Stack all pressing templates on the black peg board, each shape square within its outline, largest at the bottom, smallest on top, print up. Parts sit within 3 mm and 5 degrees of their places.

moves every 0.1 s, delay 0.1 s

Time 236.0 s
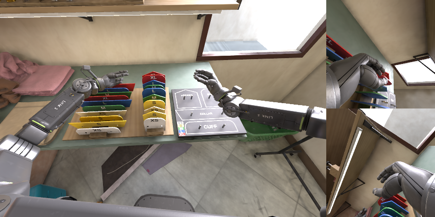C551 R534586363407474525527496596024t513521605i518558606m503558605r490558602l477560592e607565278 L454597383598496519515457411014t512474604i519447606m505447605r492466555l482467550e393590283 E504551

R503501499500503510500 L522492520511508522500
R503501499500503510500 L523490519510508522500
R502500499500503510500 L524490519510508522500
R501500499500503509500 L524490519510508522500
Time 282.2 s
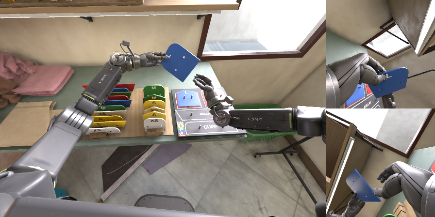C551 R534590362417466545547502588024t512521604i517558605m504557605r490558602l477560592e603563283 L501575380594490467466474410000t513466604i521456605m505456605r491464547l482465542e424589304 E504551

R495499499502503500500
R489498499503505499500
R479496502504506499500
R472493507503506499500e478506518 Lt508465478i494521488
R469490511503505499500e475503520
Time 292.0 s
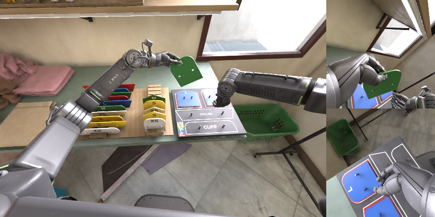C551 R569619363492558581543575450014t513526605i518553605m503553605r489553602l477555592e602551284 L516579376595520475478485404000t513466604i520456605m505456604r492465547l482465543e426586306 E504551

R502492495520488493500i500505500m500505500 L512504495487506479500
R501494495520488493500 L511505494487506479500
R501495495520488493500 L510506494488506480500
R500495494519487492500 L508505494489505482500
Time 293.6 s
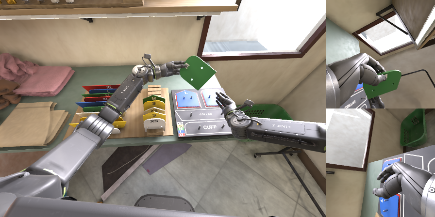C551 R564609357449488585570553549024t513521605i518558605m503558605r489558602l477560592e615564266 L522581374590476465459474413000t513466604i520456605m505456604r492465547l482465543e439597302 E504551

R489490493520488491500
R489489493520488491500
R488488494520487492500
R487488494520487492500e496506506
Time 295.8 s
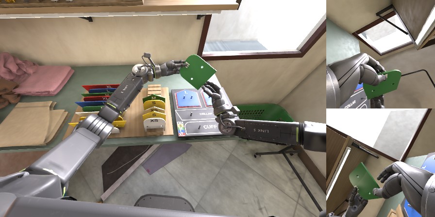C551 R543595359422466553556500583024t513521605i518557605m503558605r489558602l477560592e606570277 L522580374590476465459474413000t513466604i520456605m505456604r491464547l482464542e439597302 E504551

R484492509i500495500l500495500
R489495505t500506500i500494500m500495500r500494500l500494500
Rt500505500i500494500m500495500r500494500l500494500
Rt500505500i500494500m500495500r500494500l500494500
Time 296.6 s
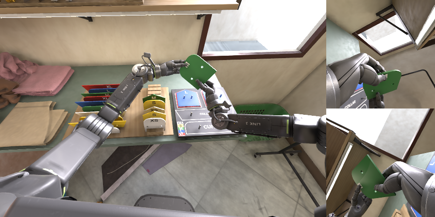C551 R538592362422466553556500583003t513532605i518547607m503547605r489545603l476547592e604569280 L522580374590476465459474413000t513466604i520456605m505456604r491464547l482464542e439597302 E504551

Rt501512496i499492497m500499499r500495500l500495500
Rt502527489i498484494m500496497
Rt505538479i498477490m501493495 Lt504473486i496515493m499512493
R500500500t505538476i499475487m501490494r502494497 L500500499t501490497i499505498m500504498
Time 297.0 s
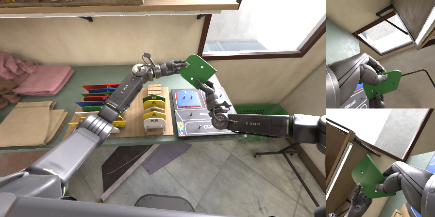C551 R538592362422466553556500583000t513534605i517547606m503544605r489541603l476542592e604569280 L522580374590476465459474413000t513466604i520456605m505456604r491464547l482464542e439597302 E504551

R501501500t505536477i501474487r502495497 L501501500t500501500i500499500m500499500
Lt500501500i500499500
Rr501494497 Lt500501499i500498500m500498500
R500499499t502535477 Lt500501500i500498500m500498500
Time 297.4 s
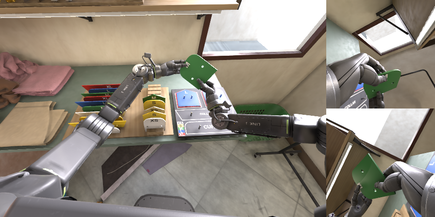C551 R538593362422466553556500583000t515536604i518547607m505544604r490540603l476540592e604569280 L523580374590476465459474413002t513469605i520455605m505454605r491464547l482464542e440596302 E504551

L497500499t500504500i500494500m500494500r500501501l500501501
L489502502t500505500i500494500l501502502
Rr501497498 L479505506r500501504l500501503
L467509510501499503500t500502500m500498501r500501503l500501505
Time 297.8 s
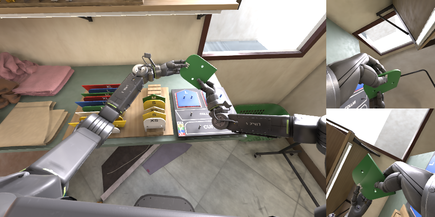C551 R538593362422466553556500583000t515536604i518547607m505544604r489539602l476540592e604569280 L521581375590476465459474413011t513473604i520449605m505449605r491465548l482466544e439596302 E504551

L460513512502498506500r500501506l500501505
R500500500498501501500t501535478r501495497 L460515508505497511500l500500503
R502502501496502503500 L465516503507496516500
R505505502493504505500 L472516498509496519500r500500502l501500501
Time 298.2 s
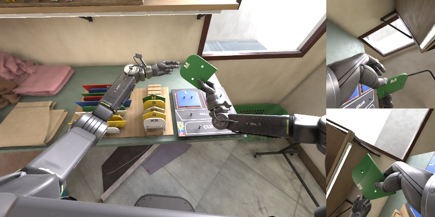C551 R538593363423466554557501582000t515536604i518547607m505544604r489539602l476540592e604569280 L509586378593484466463474411014t513474604i520448605m505448606r491466554l481467549e432595302 E504551

R508508502491506507500 L476515495509495521500
R510510503488507509500 L479514493509495521500
R512512504486508510500 L481513493509495521500r500500501
R512512505485508511500t500535478m499491495 L482512491509495521500
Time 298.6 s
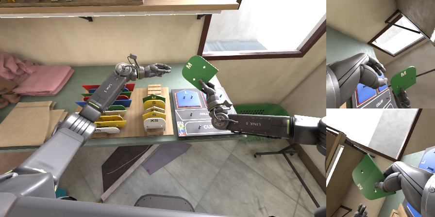C551 R541596364428466561561512579000t515536604i518547607m505544604r489539602l476540592e604570279 L503591378595506470473475407014t513474604i520448605m505448606r491466555l482467549e424594300 E504551

R513512505485509512500 L481511491509495521500
R513511505484509512500 L481508489509495522500l500500501
R513511505484509512500t499535478i497473486m502493496 L481506487509495522500
R513511504483509512500 L481502485509495522500
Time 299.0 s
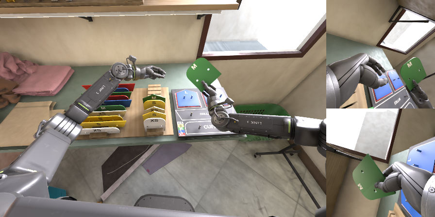C551 R546600366440469574565536567000t515536604i518547607m501543604r489539602l476540592e605570278 L496596375592534479485481403014t513474604i520448605m505448606r491466556l482467550e411589298 E504551

R514511504483509512500 L480501483509496521500
R514510505483510512500 L480497481508496522500
R514510505483510512500 L480495479508496522500
R515509505483510512500 L481494477508495522500
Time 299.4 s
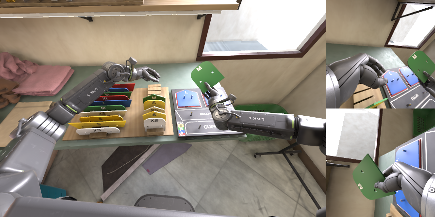C551 R551604368451476584565554554000t515536604i518547607m503543604r489539602l476540592e606569278 L490598371583555488493487401014t513474604i520448605m505448606r491466556l482467550e404585296 E504551

R515509505483510512500 L481497476507495521500
R515509505483510512500e500487504 L485507477507495519500
R515508505483510513500t498535478 L489518480506496517500
R515507504482510513500 L495524486504497512500
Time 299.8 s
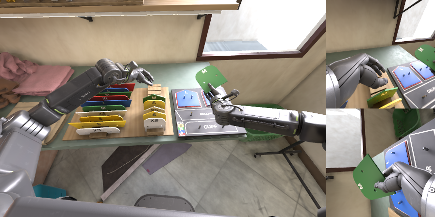C551 R557608371465488593560573532000t515536604i518547607m503543604r489539602l476540592e606566279 L482598364566575499502497400014t513474604i520448605m505448606r491466556l482467550e396581292 E504551

R515506504482510512500 L499523492502499507500
R515506504482509512500 L501515496
R515507504483509512500
R515508504483509512500
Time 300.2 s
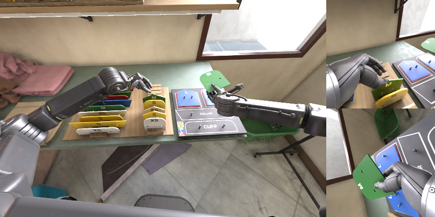C551 R562611373476503597550586510000t515536604i518547607m503543604r489539602l476540592e606561279 L482605361559580503504500400014t513474604i520448605m505448606r491466556l482467550e396583291 E504551

R514511503483510512500t497535478i497473485
R514514503484509511500
R513520503485509511500
R512526502487508509500
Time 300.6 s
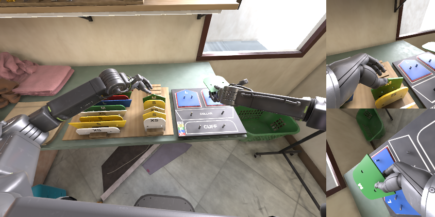C551 R567615374484517597540591491000t514535605i518547607m503543604r489539602l476540592e606560280 L482606361559580503504500400014t513474604i520448605m505448606r491466556l482467550e396583291 E504551

R510531502489506508500
R507530501493504505500
R504524500
R502514499
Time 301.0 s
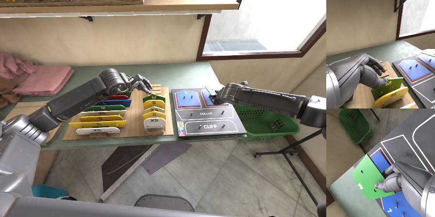C551 R571625375489528595529593476000t514535605i518547606m503543604r489539602l476540592e604562282 L482606361559580503504500400014t513474604i520448605m505448606r491466556l482467550e396583291 E504551

Rt496535477
hold
hold
R498500498499502498500 L502506499
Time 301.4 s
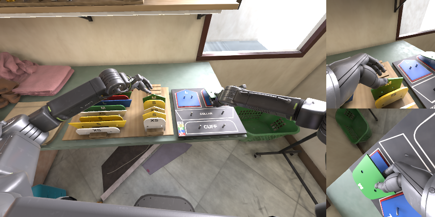C551 R571629375490529595528593475000t514535605i518547606m503543604r489539602l476540592e603563283 L482606361559580502504500400014t513474604i520448605m505448606r491466556l482467550e396583291 E504551

R497501498498504496500 L504514499
R497504498498504495500 L506521499
R497508498497503496500 L507523499t499497500i500503500m500503500
R498509499494502497500 L507522499t499495500i500505500m500506500
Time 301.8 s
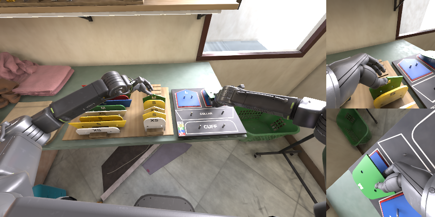C551 R571630375494531595531591472000t514535605i518547606m503543604r489539602l476540592e601564285 L483610361559580502504500400014t513474604i520448605m505448606r491466556l482467550e398586291 E504551

R499507499491501498500 L508517499
R500504500488501499500 L506511499t500495500i500505500m500506500
R500503500485500499500 Lt500495500i500505500m500506500
R500502500483500499500 Lt500495500i500505500
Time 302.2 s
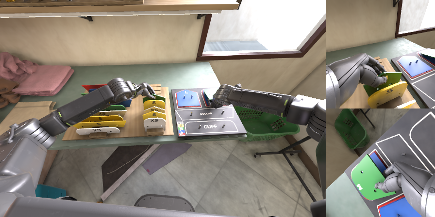C551 R570633375496541591532587462000t513535605i518546606m503543604r489540602l476540592e598563288 L485616361559580502504500400003t512469605i520453606m505454606r491466556l482467550e400588291 E504551

R499502500482500499500 Lt501493497i499503498m500504497l500500499
R499503500483500499500 Lt503478489i497509495m499510493r500500498l500500498
R499503500484500499500t499529485i498480491m501495497r502495498l501499499 Lt505466479i495515491m498516488
R499503500488500499500t497511496i499494498m500499499r501498499l501499500 Lt506465477i496516491m498518488r500500497l501500498
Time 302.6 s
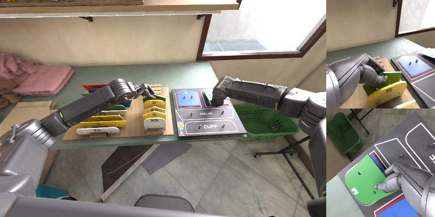C551 R571633375497555584533580449000t513533605i518545606m503543604r489540602l476541592e594562291 L485616361559580503504500400000t513468604i520456605m506456605r491466555l482467550e400588291 E504551

R499503500491500499500t500502499i500502500m500501500r500501500l501500500 Lt505466479i495517492l501500498
R500502500493500499500t499502499i500503500m500503500r499502500l500501500 L500492500i495516492r500500498
R500501500494500499500t499501499i500502500m500503500r499503500l501500499 L500484500i496517491r500500498l500500498
R500499500495500499500t498501499i500501500m500504500r500503500l501501500 L500471499r500500498l500500498
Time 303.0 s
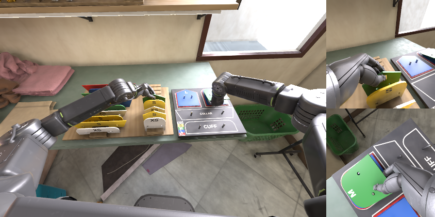C551 R570634375497564577533573441005t515530605i518549606m503544604r489541602l476542592e591562293 L485615362559580503504500400000t512466604i520456605m505456605r492466552l482467547e400587292 E504551

R500498499496500500500t498497499i500503499m499506500r500507500l500507500 L500462498
R498498493t497497499i500503499m500505501r500510500l500515500 L500452499r500500498l500499498
R497498487t497497499m500504501r501507500l500511499 L503448501499501498500
R496498480i500501499m501502501r501505500l500505499 L517450505499505494500
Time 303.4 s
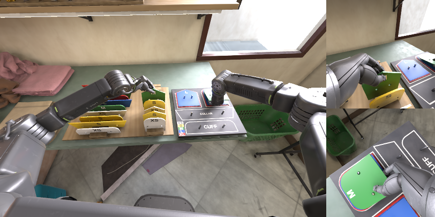C551 R570634374497567575533571438011t514527605i518552606m502550604r489547602l477548592e590562293 L485605361559580503504500400000t512466604i519456605m505456605r492466550l482466545e399584293 E504551

R497499478t499500500l500501500e511494493 L534457510498509489500r500499498l500499498
R498499478t500501500 L547466515497512484500
R499498480i500499500 L551474517496512481500
R499488485 L546481516495510480500
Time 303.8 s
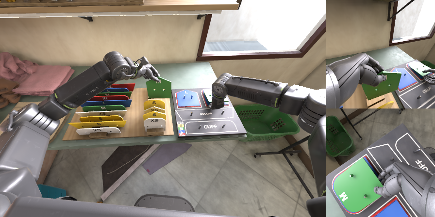C551 R569634367497567574533571438013t512526604i518554605m503551605r490552602l477554592e595560290 L496589365569573494494497400000t512466604i519456605m505456605r492465548l482465543e408580301 E504551

R500475491500500499500 L537486513493508479500r500499499
R499461495503498498500 L528490511492506478500
R499456495505496496500 L522493509491506478500
R498461493510493494500 L518495508490505478500
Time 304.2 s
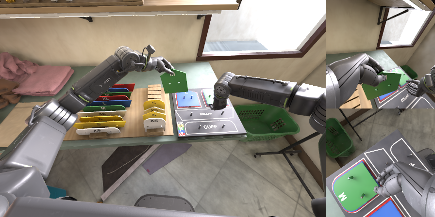C551 R569628364497566575534571438012t512527604i518552605m503551605r490552602l477554592e598557288 L508585368581557482484492402000t512466604i519456605m505456605r492465547l482465543e415581304 E504551

R499472491514491492500t500496500i500503500m500505500r500504500l500504500 L515496507490504478500
R498482490517490490500t500494500i500505500m500506500r500506500l500505500 L513497507489503478500
R498488489519489490500l500505500 L512498506489503479500
R497491489519488490500 L511498505488503479500
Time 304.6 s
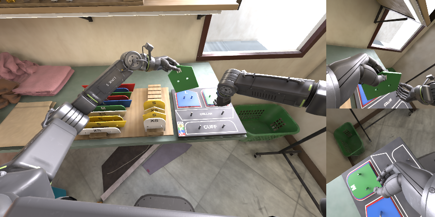C551 R569617362495556583545575452018t512524604i518555605m503555605r490555602l477557592e603552284 L514582371590533472476485404000t512466604i519456605m505456605r492465547l482465543e422586305 E504551

R497493489519488490500 L510499504488503479500
R497494490519488490500 L509499504488503479500
R497494490519488490500 L508499503488502480500
R496494491519487490500e507505491 L506499503489502482500
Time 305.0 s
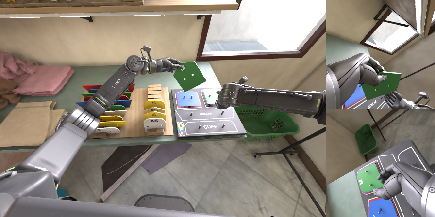C551 R567614359488536593561576478024t512521604i518557605m503557605r490558602l477560592e608554278 L518581373594503465467478408000t512466604i519456605m505456605r492465547l482465543e432593303 E504551

R495493491519487490500e508505490 L505499502491501484500
R494493492519487490500 L503500501493501488500
R494493493519486491500 L503500500495501491500
R493493494518486491500 L501499500
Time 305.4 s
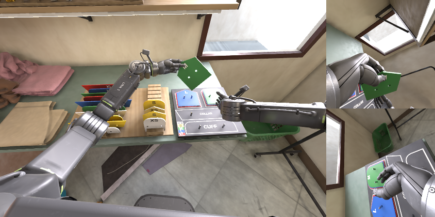C551 R566611357479520596570572501024t512521604i518557605m503557605r490558602l477560592e610555276 L520580374592485464462475411000t512466604i519456605m505456605r492465547l482465543e436595303 E504551

R493493494518486492500
R492493494518486492500
R492493495519485492500
R491492495519485491500
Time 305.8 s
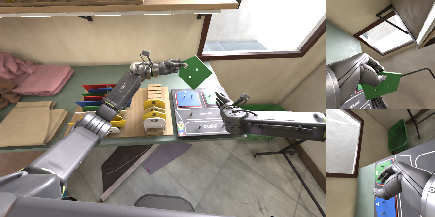C551 R563608356465504594574562526024t512521604i518557605m503557605r490558602l477560592e612558272 L520580374591481464460474412000t512466604i519456605m505456605r492465547l482465543e438596302 E504551

R491492496519485491500
R491493496518485492500
R491493497518485492500
R490492497518485492500
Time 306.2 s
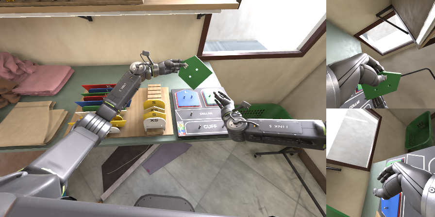C551 R560606355449489585574546550024t512521604i518557605m503557605r490558602l477560592e613561270 L520580374591481464460474412000t512466604i519456605m505456605r492465547l482465543e438596302 E504551

R489492498519485492500e500513496
R488491498518484492500
R487491499518485492500
R486490500518485492500
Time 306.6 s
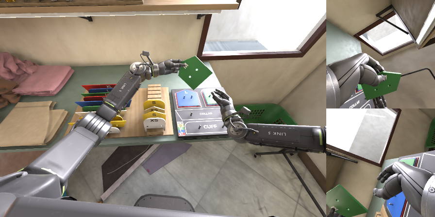C551 R556603354434478572567527569024t512521604i518557605m503557605r490558602l477560592e614565268 L520580374591481464460474412000t512466604i519456605m505456605r492465547l482465543e438596302 E504551

R484489502517486493500
R481489504514488494500
R480490506510491495500
R485493504506495497500
